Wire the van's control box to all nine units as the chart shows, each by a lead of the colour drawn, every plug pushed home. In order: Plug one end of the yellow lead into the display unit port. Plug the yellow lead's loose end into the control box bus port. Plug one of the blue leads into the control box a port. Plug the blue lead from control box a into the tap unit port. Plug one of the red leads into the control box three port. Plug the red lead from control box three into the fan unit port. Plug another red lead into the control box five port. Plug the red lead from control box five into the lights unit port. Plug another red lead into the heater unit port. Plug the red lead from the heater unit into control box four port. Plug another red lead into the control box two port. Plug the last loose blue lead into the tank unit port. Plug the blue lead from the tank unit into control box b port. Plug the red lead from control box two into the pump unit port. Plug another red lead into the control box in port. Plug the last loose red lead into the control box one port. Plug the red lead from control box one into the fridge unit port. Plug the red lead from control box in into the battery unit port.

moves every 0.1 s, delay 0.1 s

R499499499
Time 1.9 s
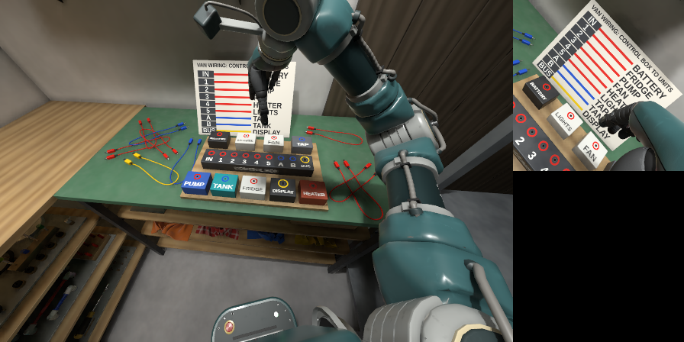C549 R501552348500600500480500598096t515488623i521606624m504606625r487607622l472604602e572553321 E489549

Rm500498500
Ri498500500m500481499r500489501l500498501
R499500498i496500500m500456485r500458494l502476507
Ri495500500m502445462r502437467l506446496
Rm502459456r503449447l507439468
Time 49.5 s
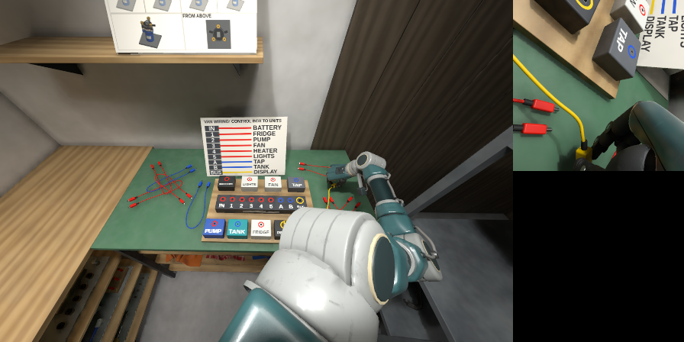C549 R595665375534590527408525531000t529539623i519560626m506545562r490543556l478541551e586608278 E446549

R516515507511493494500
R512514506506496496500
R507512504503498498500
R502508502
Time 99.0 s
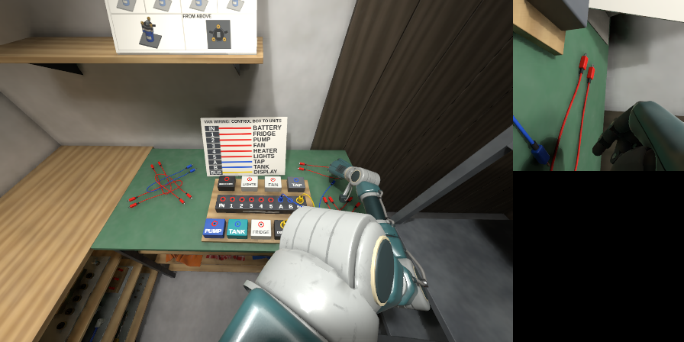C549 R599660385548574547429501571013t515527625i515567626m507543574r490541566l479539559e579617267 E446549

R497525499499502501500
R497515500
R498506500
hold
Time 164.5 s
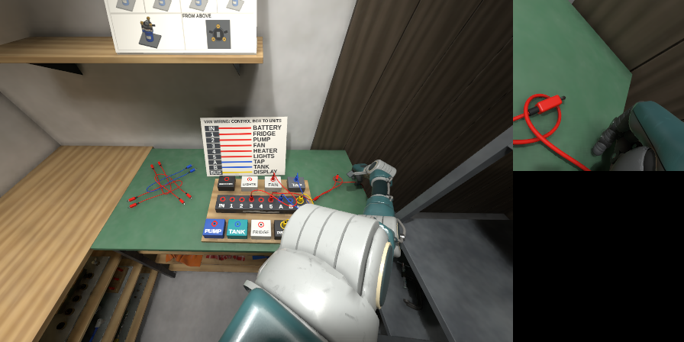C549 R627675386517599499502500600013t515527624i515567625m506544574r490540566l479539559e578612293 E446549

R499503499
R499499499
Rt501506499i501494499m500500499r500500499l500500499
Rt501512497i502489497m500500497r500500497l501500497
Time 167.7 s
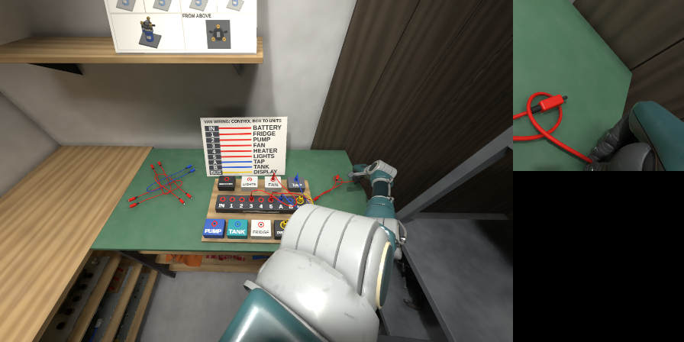C549 R627675385517599499502500600000t515540626i517554626m506543574r490540566l479539560e578612292 E446549

R499497499t501522492i503480492m500500497r500500497
R499493499t502525491i504479491m500500497l501500497
R498489499m500500497r500500497
R498486499m500500497r500500497l501501497
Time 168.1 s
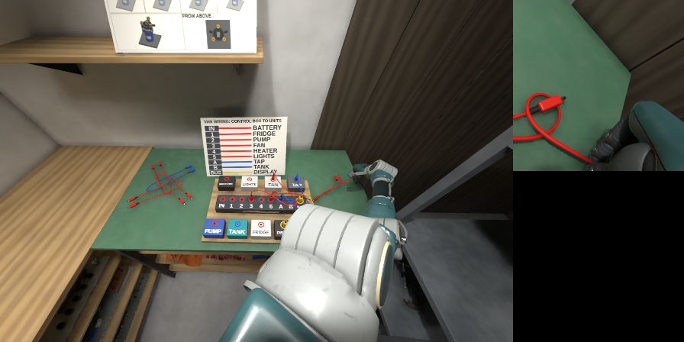C549 R627674385517599500502500600000t515541626i517553626m506544572r490540564l479539558e579612291 E446549

R498487499m500500497
Rm500500497r500500497l500500498
R499498499m500500497l500500498
Rm500500497r500500497l500500498
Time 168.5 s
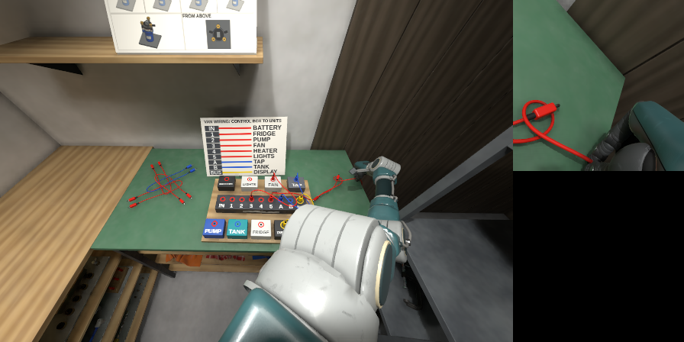C549 R627669385517598500502500600000t515541626i516553626m506544568r491540561l479540555e580611290 E446549

Rm500500497l500501498
Rm500500497r499501498l500501498
R498498499m500501498
R497491500l500501499
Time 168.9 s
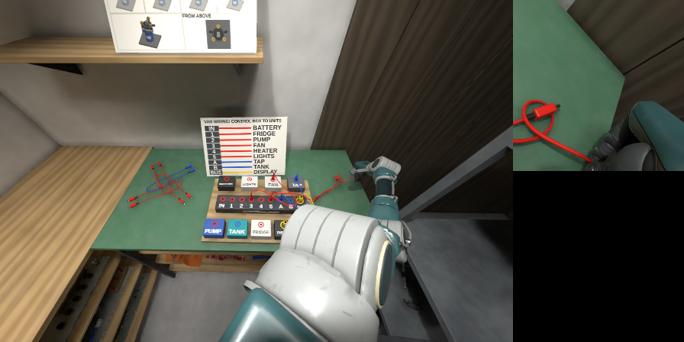C549 R627669385517599500502500600000t515541626i516553626m506544564r490540558l479541552e580611290 E446549

R495482501501501499500m500501499r500501499
R488469503501503499500
R481461507500504500500r500502499
R474462516499504500500
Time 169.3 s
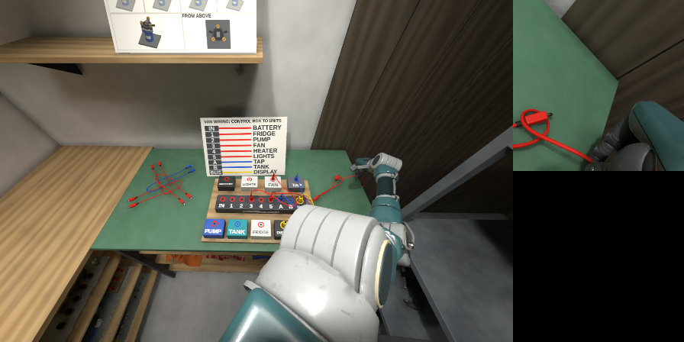C549 R624662385518598500504499600000t515541626i516553626m506545563r490542557l478541551e581611287 E446549

R471470524500504500500
R474479533503504498500
R481486539507505496500
R495489540511505493500
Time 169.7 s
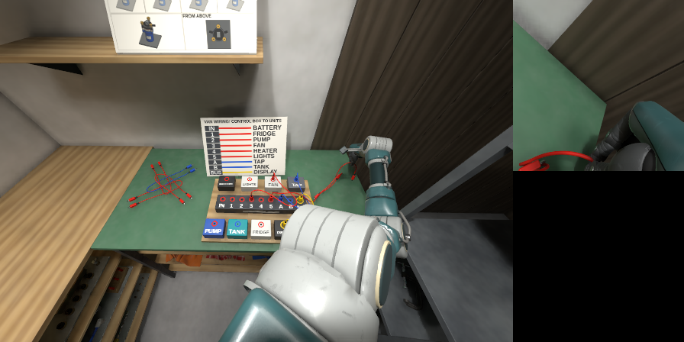C549 R614649396519598501510497599000t515541626i516553626m506545563r490543556l478542551e580610293 E446549

R509489537515504491500
R522486530516502490500
R529481520513501491500
R528472502507500494500
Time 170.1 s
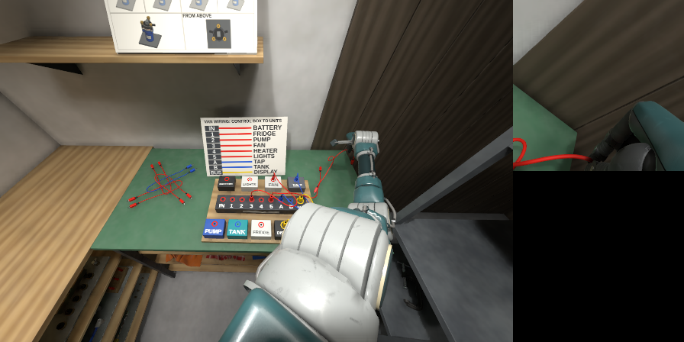C549 R618644413531594517515477596000t515541626i516553626m506545563r490543556l478542551e576609302 E446549

R522465485501500498500
R510461475496500502500
R499461472492500505500
R488462472490500507500
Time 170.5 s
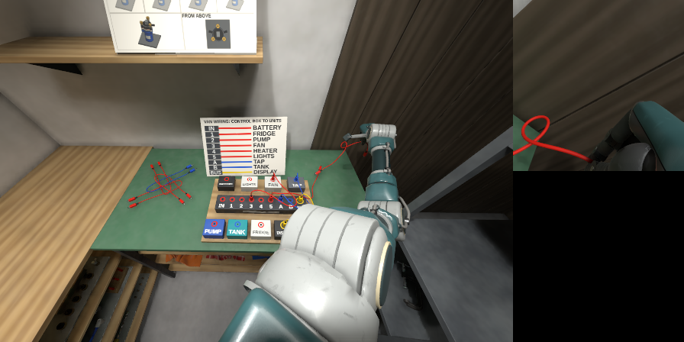C549 R627630409534592520514474595000t515541626i516553626m506545563r490543556l478542551e581604299 E446549

R480464474489500508500
R473468477487500509500
R466471481487500509500
R459478486491500506500
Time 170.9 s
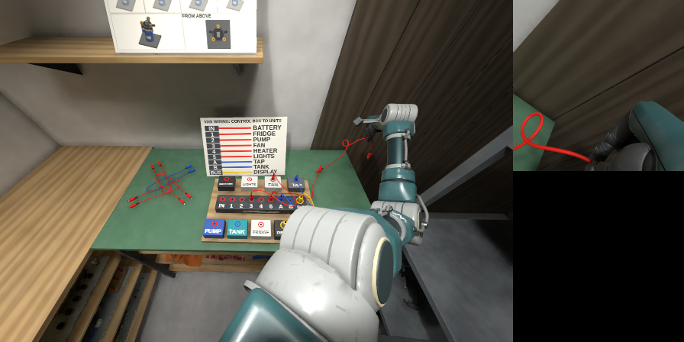C549 R619615398523597506516491598000t515541626i516553626m506545563r490543556l478542551e586600297 E446549

R454484491496500503500
R451493497
R450501504
R453510511499500502500
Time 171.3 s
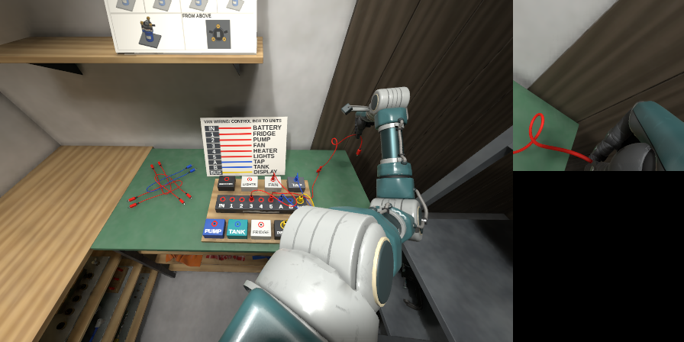C549 R601608394518598498516499599000t515541626i516553626m506545563r490543556l478542551e586600299 E446549

R458517516500500503500
R464525519500500504500
R471531521501500505500
R478535522501500505500
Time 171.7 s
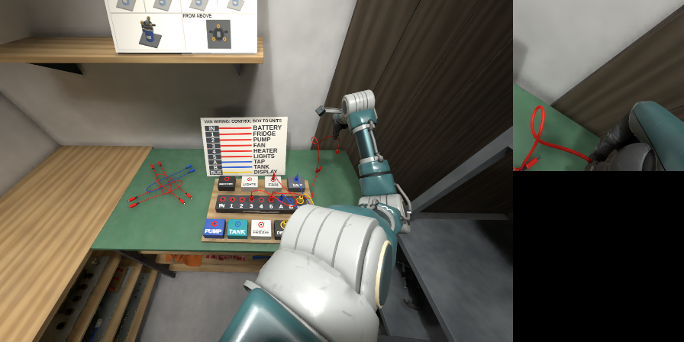C549 R583615400514599498516500599000t515541626i516553626m506545563r490543556l478542551e581602303 E446549

R483538522501500505500
R488541521502500505500e489505509
R492543519502499505500t502522492
R496544516502499505500
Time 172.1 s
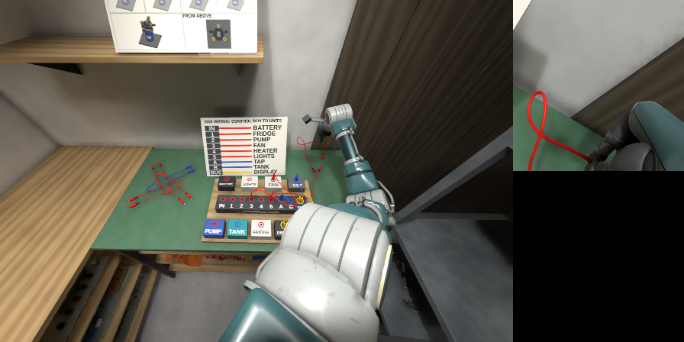C549 R575632410507600499517500599000t515541626i516553626m506545563r490543556l478542551e576605307 E446549

R498545514503500504500
R499547510503500502500
R500548507503500501500
R502549503501500501500
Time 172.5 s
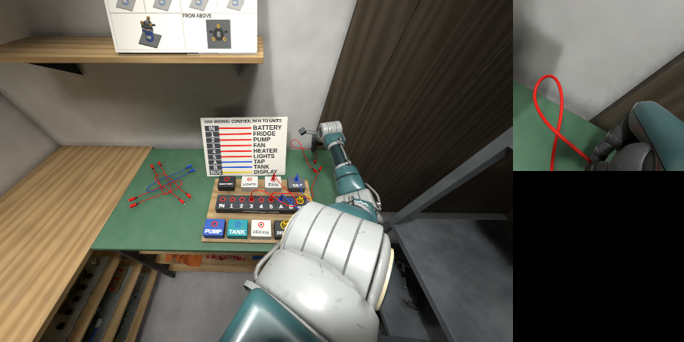C549 R573652417501600501516499599000t515542626i516554626m506545563r490543556l478542551e570608309 E446549

R502547500499500501500
R502536497
R501521496500500500500
R500509496
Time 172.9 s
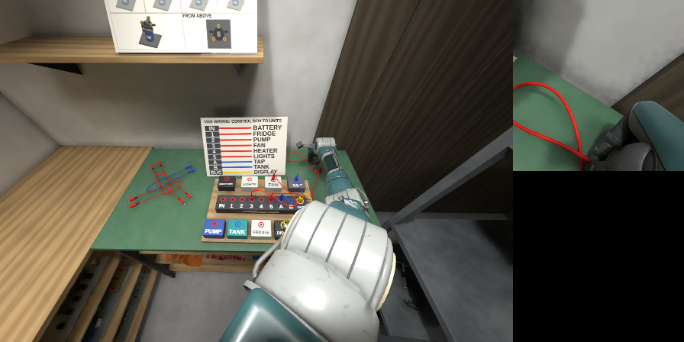C549 R574671418500600501516499599000t515542626i516554626m506545563r490543556l478542551e565611311 E446549

R500502497
hold
hold
hold
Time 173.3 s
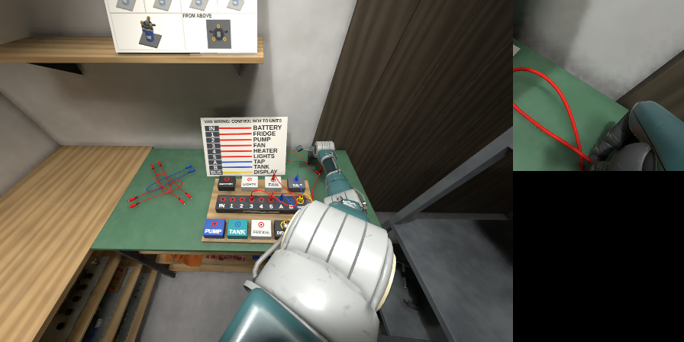C549 R574674417500600501516499599000t515542626i516554626m506545563r490543556l478542551e564612311 E446549

hold
hold
R500498498
hold
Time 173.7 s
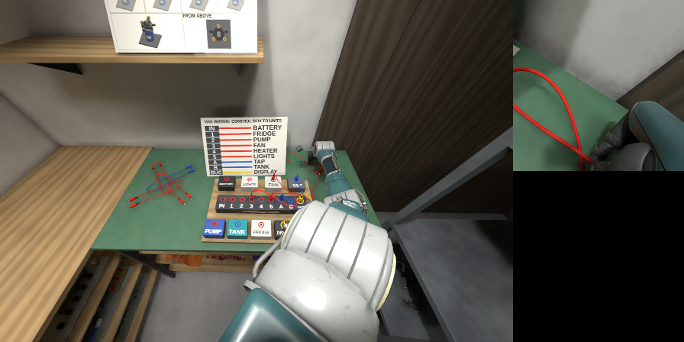C549 R574674417500600501516499599000t515542626i516554626m506545563r490543556l478542551e564612311 E446549

hold
hold
R500498499t502519493i504480492m500500501
R500497499t501506497i501493497m500499505r500498503l500499501
Rt500491499i499509500m500499509r500499505l501498506
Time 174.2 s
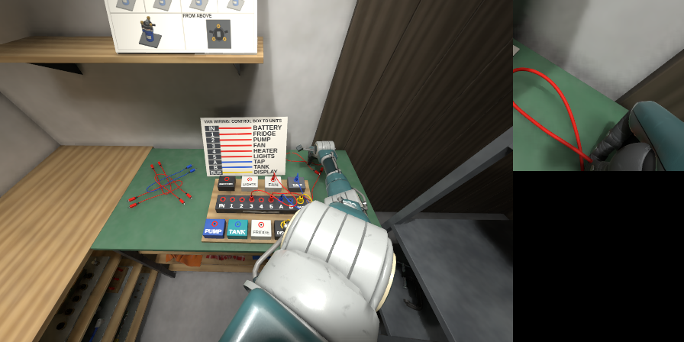C549 R574674417500600501516499599000t515542626i516554626m506545563r490543556l478542551e565612311 E446549

R499497498t500486499i498514500m500501508r500498506l500498505
R499488498499499499500t500484499i498515499m500501504
R499479498499496497500t500490499i499508499m500500502r500500502l500500502
R498476499500491494500t500497500i500502500r500500502
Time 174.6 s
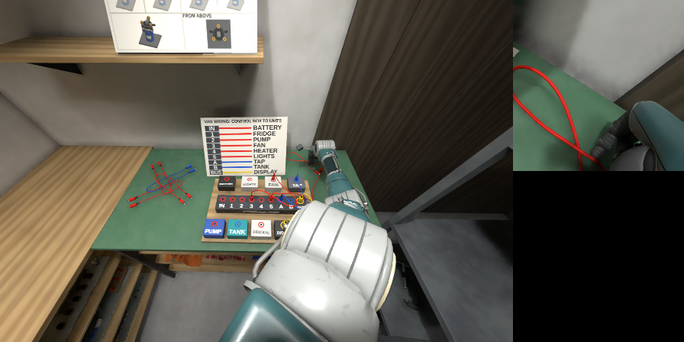C549 R574671417501600500515500599010t515530624i515565626m507545572r490541562l478539556e565611311 E446549

R498479498499487491500i500499500r500500502l501500502
R498481498499485489500m500499501r500500502
R499483497500484489500i500499500r500500502l500500502
R502485495501484489500m500500502
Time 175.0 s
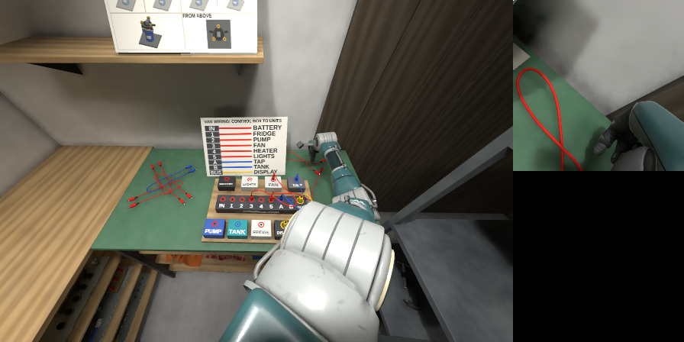C549 R574662417513599500498500600014t515527624i515567625m507544573r490541564l479539558e570608310 E446549

R506487493502484489500l500500501
R508490490502484490500
R510492489503484490500
R511494488504484490500
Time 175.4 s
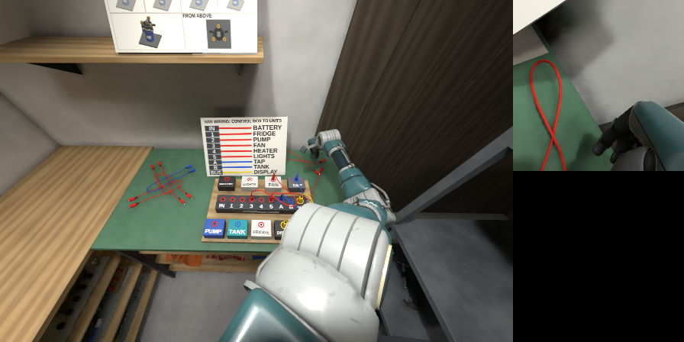C549 R577657415529596508474500596013t515527624i515567626m507544575r490541566l478539560e577605306 E446549

R511497488504485490500
R512498488504485491500
R512499488505484491500
R512502487506484491500
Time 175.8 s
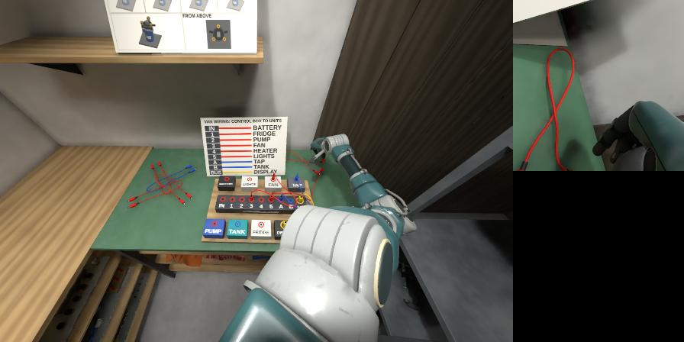C549 R583655411539589522452500587013t515527624i515567626m507544575r490541566l478539560e583603299 E446549

R511506488506484491500
R508510491507484492500
R505515493507484492500
R503517494508484493500
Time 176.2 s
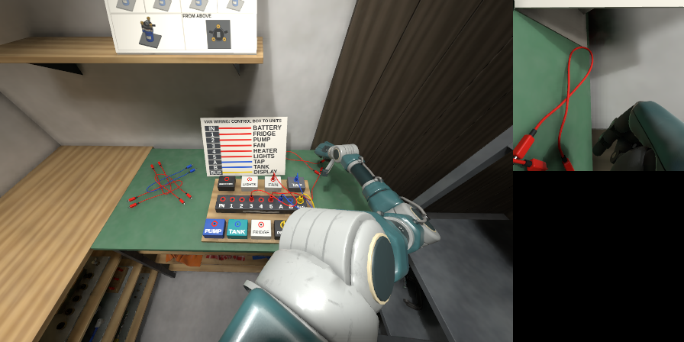C549 R588657407543581540432500573013t515527624i515567626m507544575r490541566l478539560e588600291 E446549

R502517495509485493500
R502517496508486493500
R500516497508486494500
R499516498507489496500
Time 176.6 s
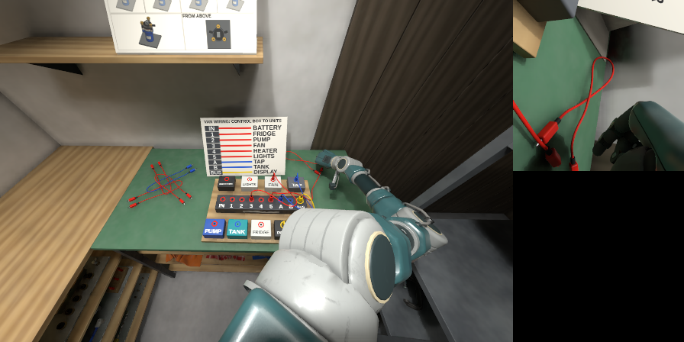C549 R590664406540571558417501556013t515527624i515567626m507544575r490541566l478539560e589601289 E446549

R498517498504493498500
R498511499502496499500
R499504499
hold
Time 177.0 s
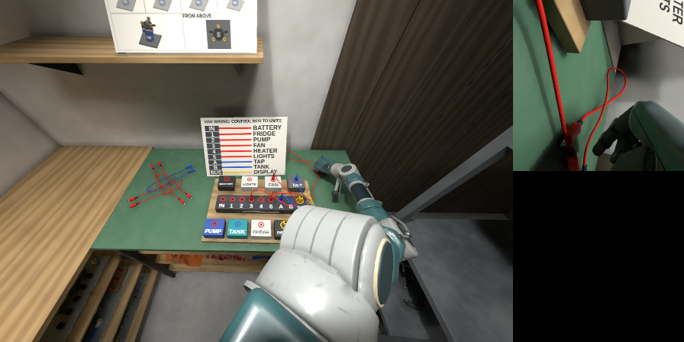C549 R589671406535565567411500546013t515527624i515567626m507544575r490541566l478539560e581611288 E446549

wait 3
R498499500
hold
R498499500
hold
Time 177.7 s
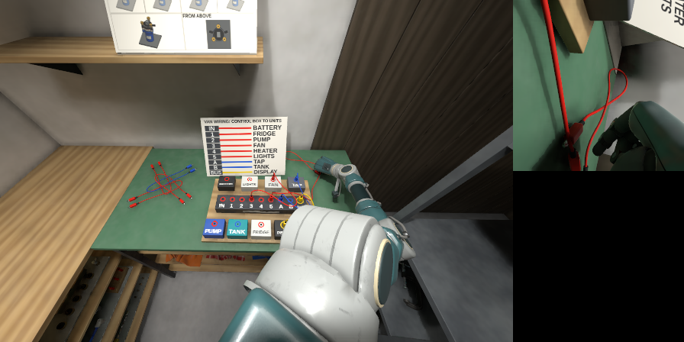C549 R589671406535565568411500546013t515527624i515567626m507544575r490541566l478539560e580612288 E446549

hold
R497505500495503496500
R496510500492505493500
R498511500494503494500
R499510498
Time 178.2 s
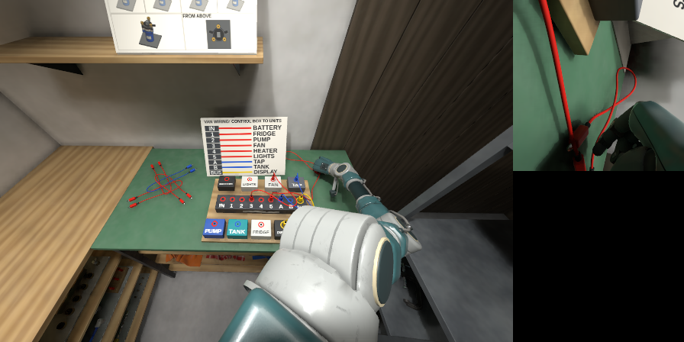C549 R589674406541567562413508549013t515527624i515567626m507544575r490541566l478539560e583608290 E446549

R499505498
hold
hold
hold
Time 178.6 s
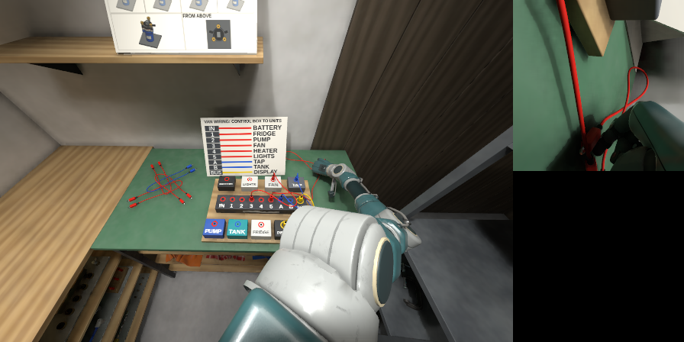C549 R589676406543567561414510549013t515527624i515567626m507544575r490541566l478539560e583608292 E446549

hold
hold
R499500499
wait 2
Rt500505500i501494500
R498499499
